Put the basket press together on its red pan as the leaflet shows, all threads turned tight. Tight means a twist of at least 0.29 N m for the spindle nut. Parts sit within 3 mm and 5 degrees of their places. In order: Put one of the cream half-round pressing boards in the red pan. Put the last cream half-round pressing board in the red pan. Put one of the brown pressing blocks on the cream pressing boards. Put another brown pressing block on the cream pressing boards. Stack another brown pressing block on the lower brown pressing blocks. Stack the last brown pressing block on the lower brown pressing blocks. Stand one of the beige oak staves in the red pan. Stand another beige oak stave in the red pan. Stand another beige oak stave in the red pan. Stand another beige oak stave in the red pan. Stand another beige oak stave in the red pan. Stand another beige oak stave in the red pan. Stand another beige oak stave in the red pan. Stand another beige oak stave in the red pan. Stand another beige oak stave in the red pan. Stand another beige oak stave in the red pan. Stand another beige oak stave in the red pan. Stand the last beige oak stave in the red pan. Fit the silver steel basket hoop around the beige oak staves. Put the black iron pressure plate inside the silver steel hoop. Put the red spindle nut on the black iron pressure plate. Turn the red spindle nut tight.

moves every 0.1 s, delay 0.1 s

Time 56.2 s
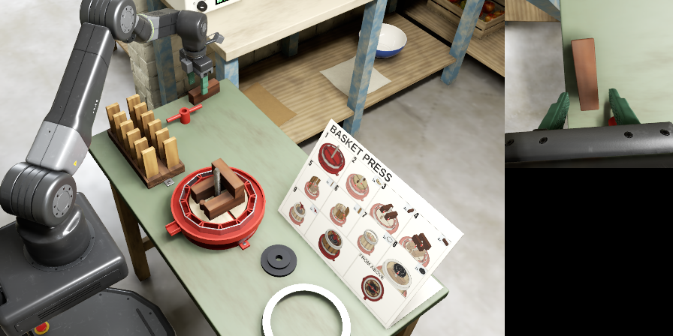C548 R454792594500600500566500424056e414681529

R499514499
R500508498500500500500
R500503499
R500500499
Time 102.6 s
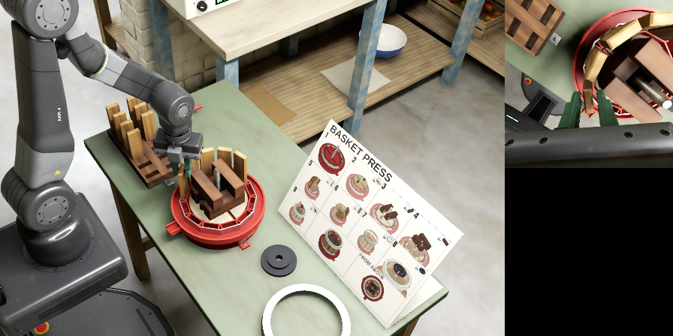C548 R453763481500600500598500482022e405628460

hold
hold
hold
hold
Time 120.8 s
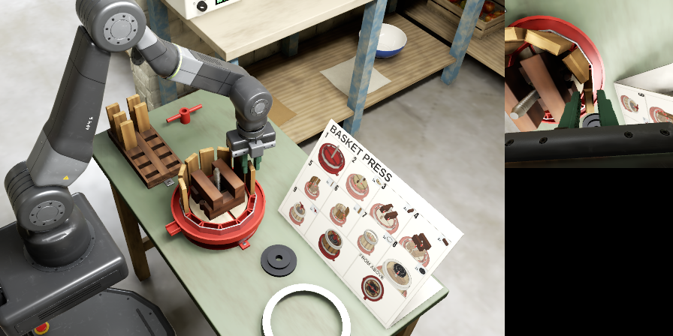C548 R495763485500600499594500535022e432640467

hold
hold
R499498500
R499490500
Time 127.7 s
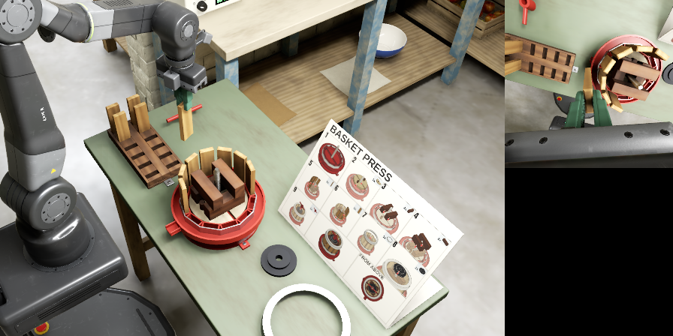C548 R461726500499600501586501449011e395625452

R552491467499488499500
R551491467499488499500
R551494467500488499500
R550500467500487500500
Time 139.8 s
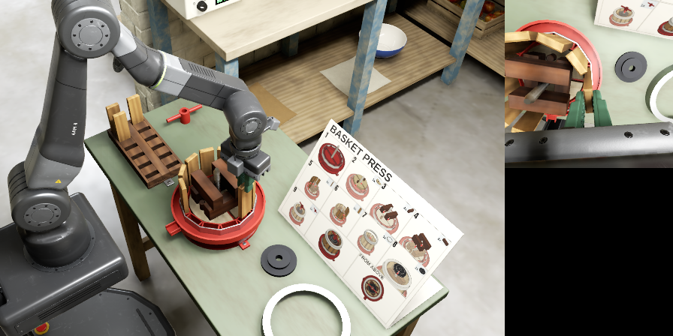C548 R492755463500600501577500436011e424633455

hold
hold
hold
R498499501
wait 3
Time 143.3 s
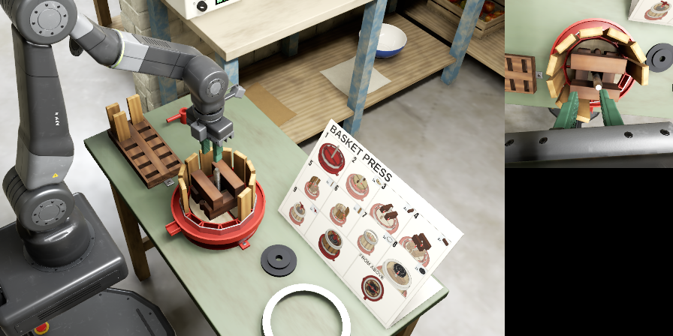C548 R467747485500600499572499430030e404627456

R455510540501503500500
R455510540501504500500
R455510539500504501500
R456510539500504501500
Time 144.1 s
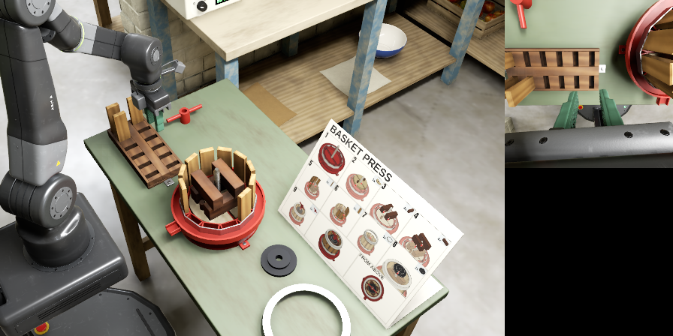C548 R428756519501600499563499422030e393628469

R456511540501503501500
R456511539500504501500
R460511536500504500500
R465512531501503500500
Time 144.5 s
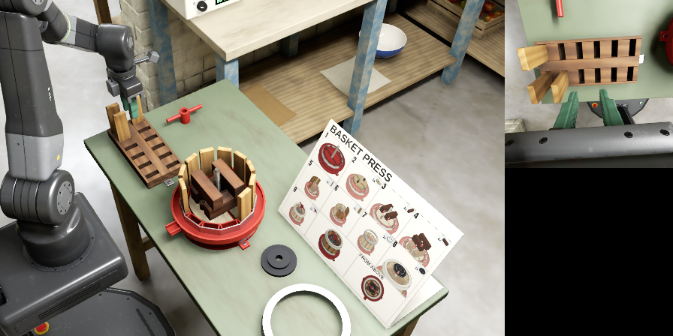C548 R410760536501600499559499419030e387632480

R474512522501502501500
R484511514
R493507506
hold
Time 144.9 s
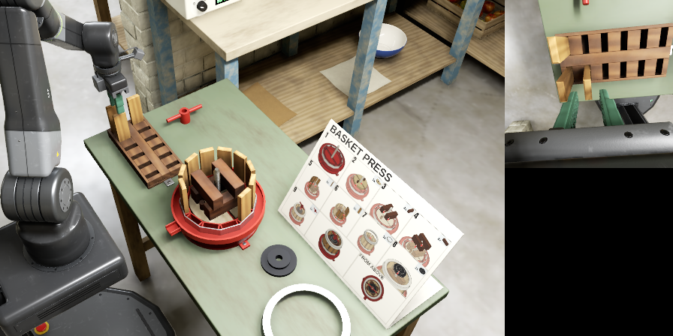C548 R402765543500600499558499418030e384635487

hold
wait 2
R501500499
R502500499
hold
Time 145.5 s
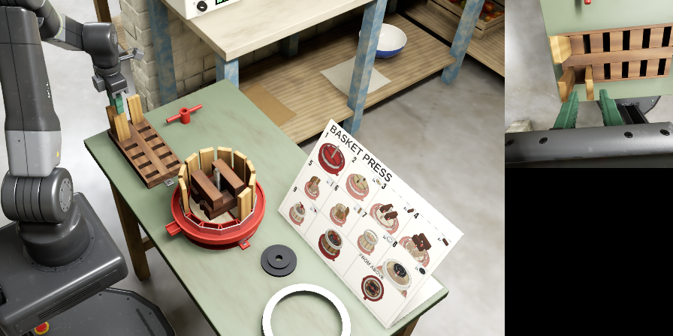C548 R402765543500600500558500418030e384635487

hold
hold
R500504498500501500500
R499508498
R499513498
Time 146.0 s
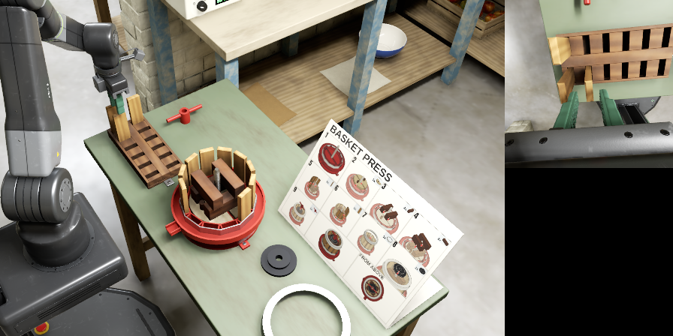C548 R402766543500600500557500418030e384635488

R500516499
R501514499
R500510499
R500505498
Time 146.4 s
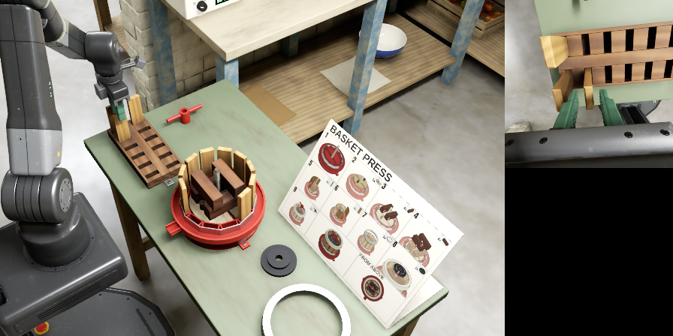C548 R402772543500600499557500418030e384638493

hold
hold
R500499499501500500470
hold
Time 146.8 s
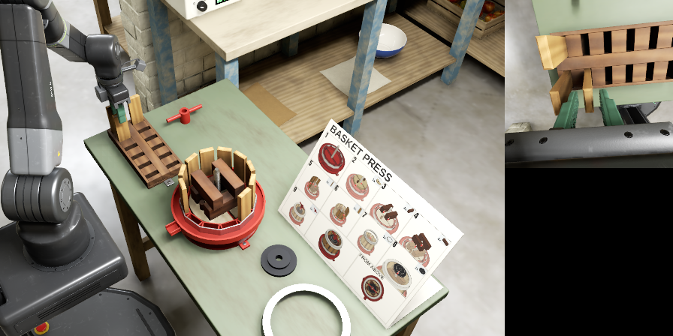C548 R402773543500600500557500418030e384638493

hold
hold
hold
hold
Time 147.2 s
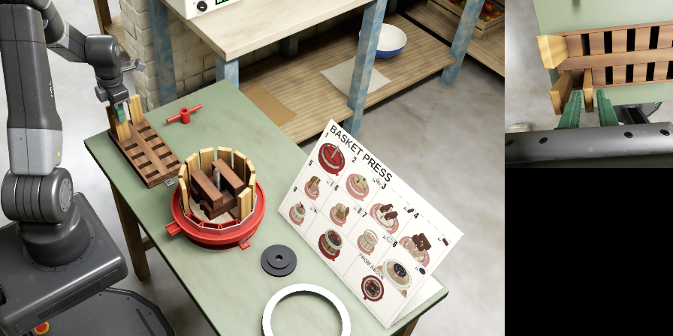C548 R402773543500600500557500418011e384638493

hold
hold
R500492499
R500484499
R500475499
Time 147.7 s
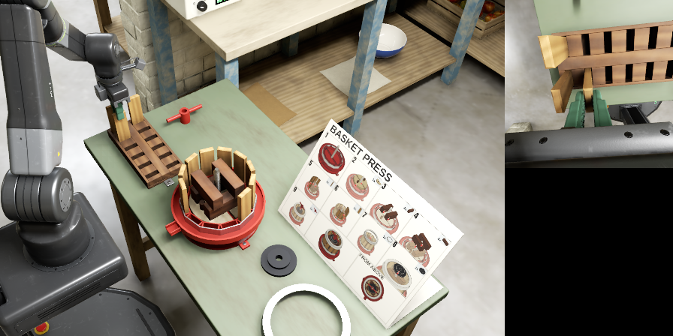C548 R402770543500600500557500418011e384637491

R502468497
R510462488500501500500
R520461478500502500500
R528465468500503500500
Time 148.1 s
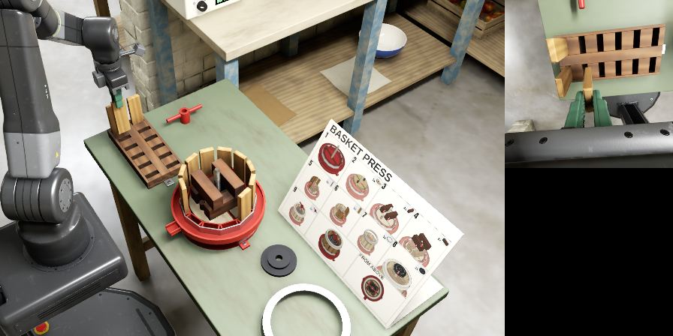C548 R406755538500600501556501417011e385630476

R534471462499503500500
R537475460499503499500
R538478459499504499500
R539479458500504500500
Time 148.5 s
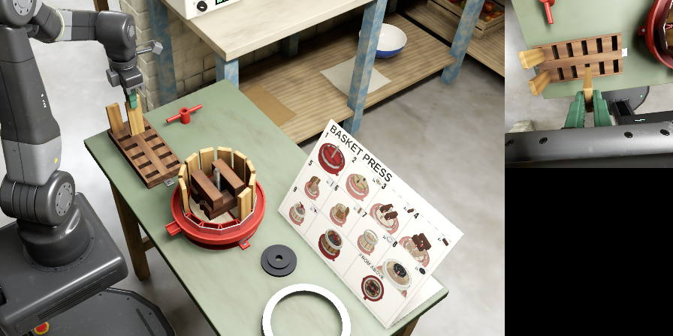C548 R422743521500600500551500414011e387625459

R539479457500503500500
R539479458499503499500
R539479459499504499500
R539480459499504499500
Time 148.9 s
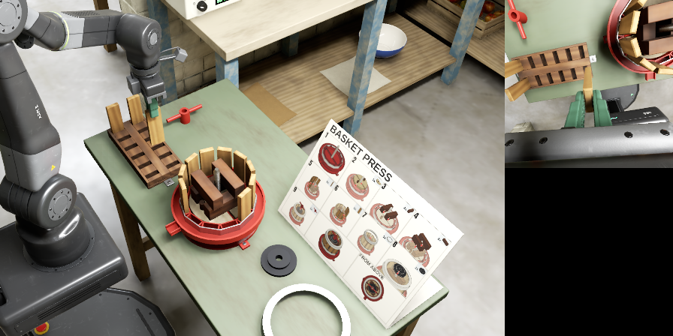C548 R439734503500600500547501412011e387624447

R539480458499503499500
R539479458500503500500
R539479458500504500500
R539480458499504499500
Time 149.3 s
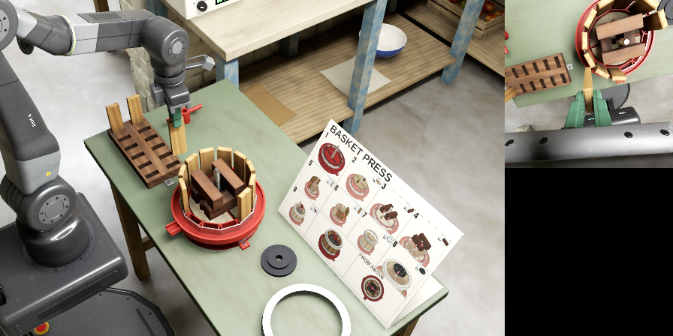C548 R455725485499600501542501409011e385623442

R539481458499503499500
R540488458499503499500
R540499459499504500500
R535519464499504500500
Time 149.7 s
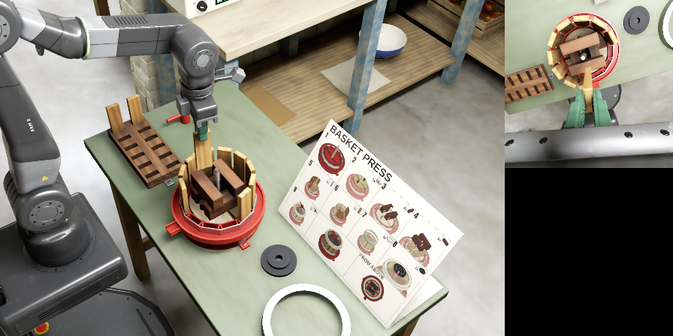C548 R472720467500600501537501407011e391624443

R529537470
R520550479499501499500
R512554488
R506550494
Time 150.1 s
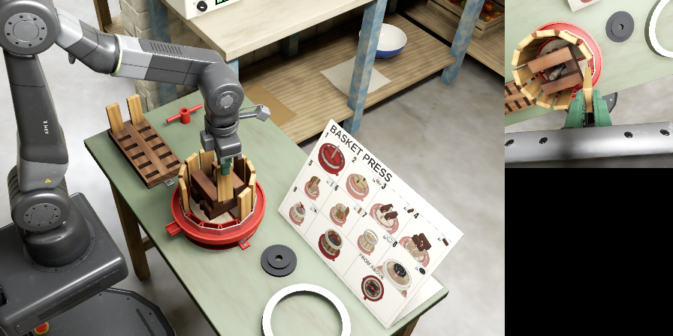C548 R481739457500600500535500406011e406627448

R503542497500501500500
R501531499
R500521500
R499510500
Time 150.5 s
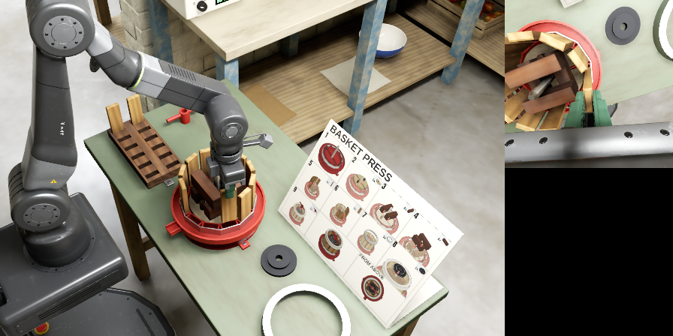C548 R482754456500600500534500406011e417630451

hold
hold
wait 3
R498499501
hold
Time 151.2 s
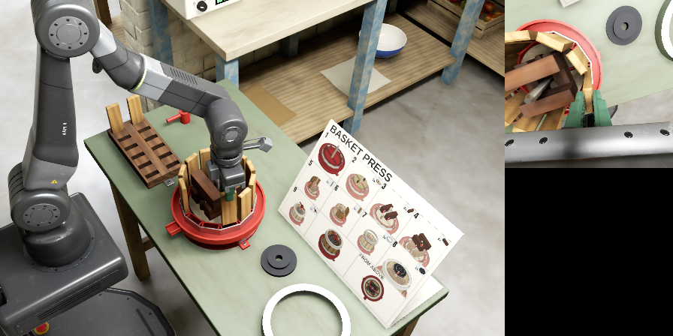C548 R482755456500600500534500406011e417630451

hold
hold
R499502500
R500504500
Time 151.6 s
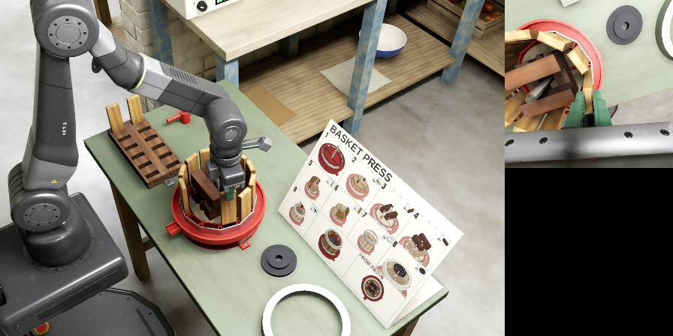C548 R482755456500600500534500406011e417630451

R500506500
R500508500
R499509500
R499510500
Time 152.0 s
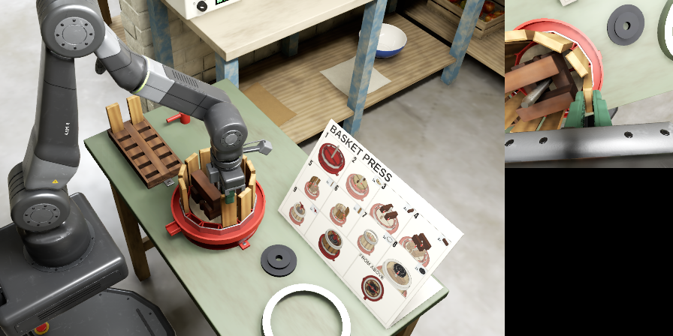C548 R482758457500600500534500406011e420631452

R499509500
R499509500
R499507499
R499505499500500499511
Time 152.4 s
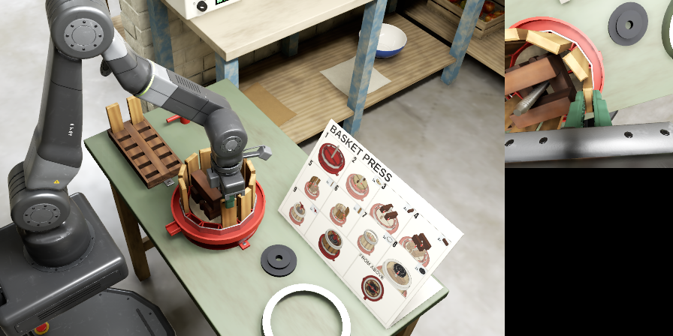C548 R482762456500600500534500406011e423633453

R499503500
hold
hold
hold
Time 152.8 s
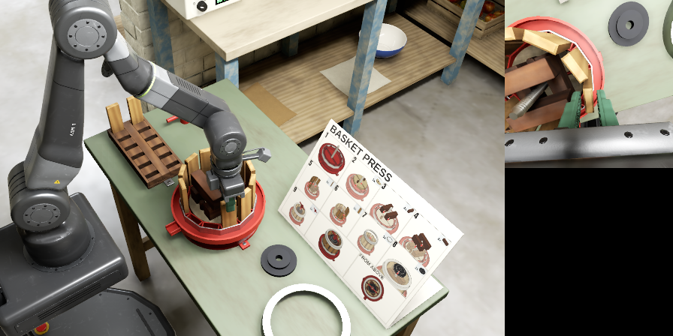C548 R482763456500600500534500406022e423633453

hold
hold
hold
R499489500
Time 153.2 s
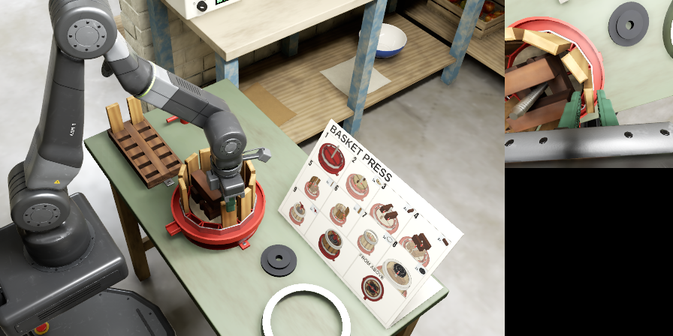C548 R482763456501600500534500406022e423633453

R498478501500499500508
R494467507
R488462516500499500500
R478468531500498500500
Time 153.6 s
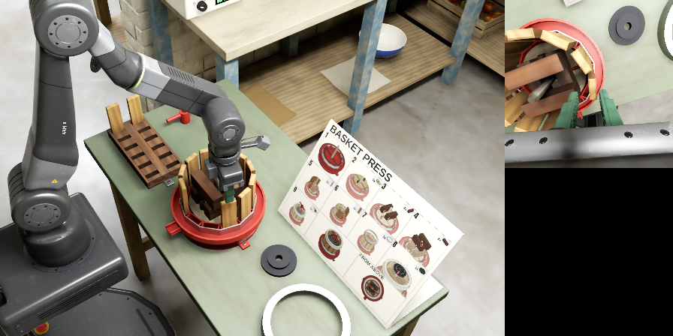C548 R480751460501600500535500406030e412628451

R469479543500497501500
R465492549500496501500
R464502551500496500500
R464508551500496500500
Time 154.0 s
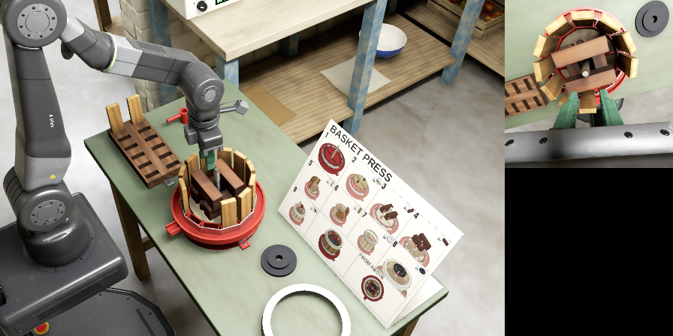C548 R466746480501600499540499408030e401626453

R464510551501496501500
R464510551501497501500
R464510551501497500500
R464510551501496500500
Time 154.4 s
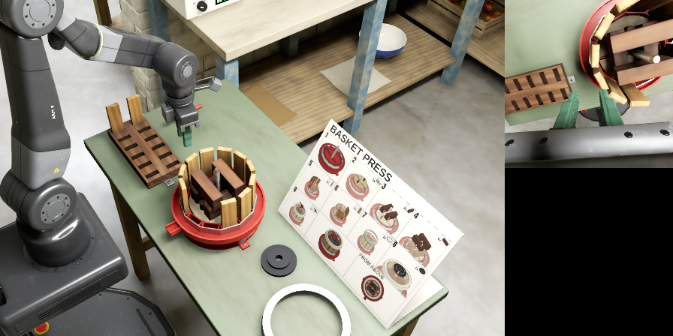C548 R450750502501600499544499410030e398627461

R464510551501496501500
R464510551500496501500
R464511551500496501500
R464511551501496501500
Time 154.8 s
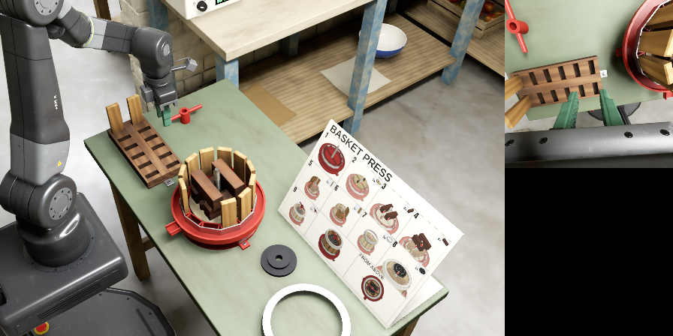C548 R435754524500600499550499413030e396630473

R464510551501496500500
R464510551501497500500
R465511550501497501500
R468512547501496501500
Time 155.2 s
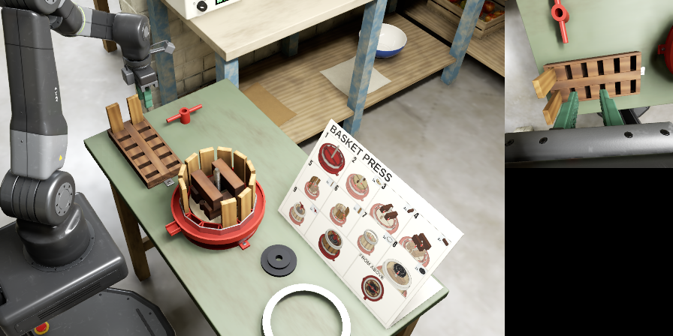C548 R419758547500600499554499416030e391635487

R471513542
R479512530500498500500
R487511518
R494506508501499501500
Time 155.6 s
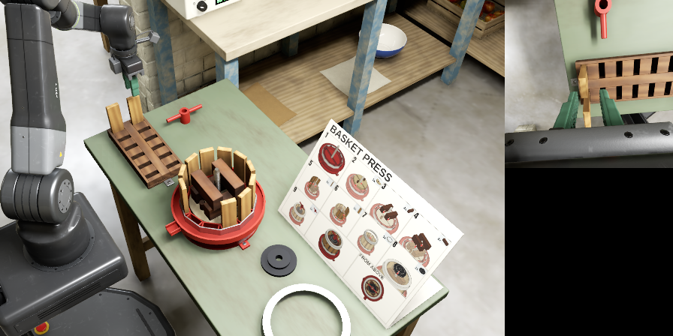C548 R410763560500600499557499418030e388640496

hold
hold
hold
hold
R501500498
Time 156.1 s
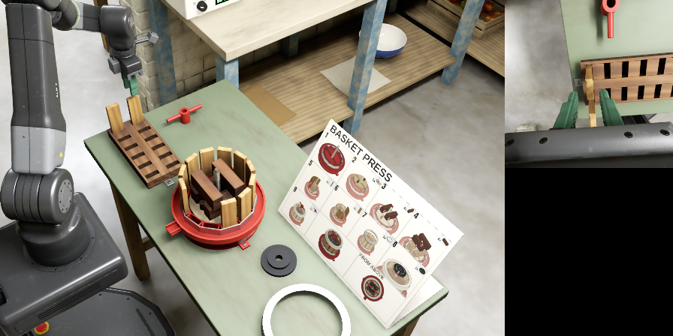C548 R409764561500600500557500418030e387641498

hold
hold
R500499498
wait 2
R500504499
R500509499
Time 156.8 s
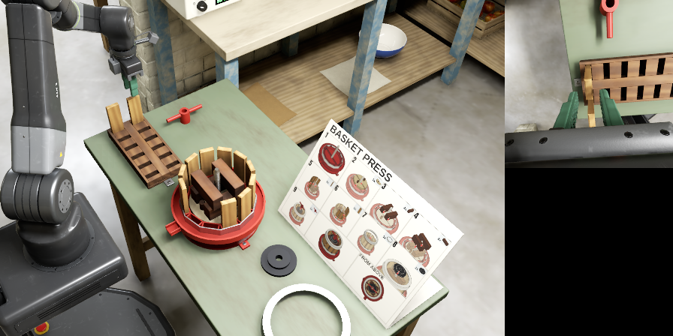C548 R410764561500600500557500418030e388642498

R500514499
R500517499
R500515499
R500510499
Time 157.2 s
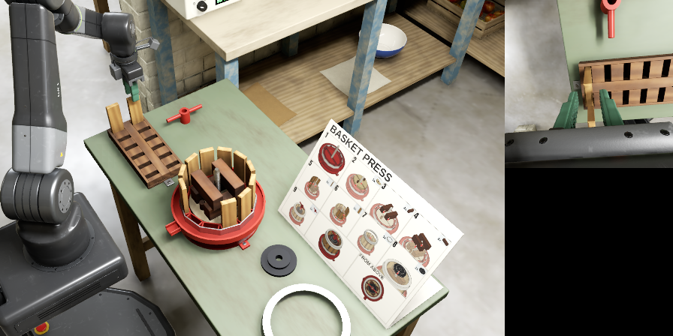C548 R410771561500600500557500418030e388644503

R500505499
hold
hold
R500499498500500499470
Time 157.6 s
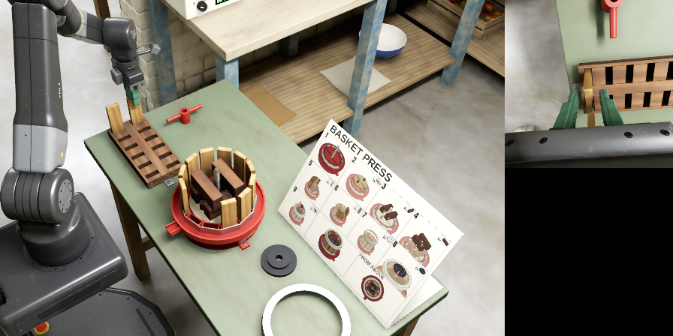C548 R410773561500600500557500418030e388645504

hold
hold
R500499499
hold
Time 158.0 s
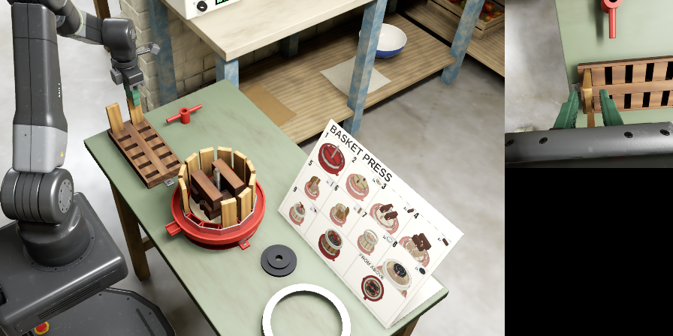C548 R410773561500600500558499418017e388645503

hold
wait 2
R500491499
R500482499
R500472499
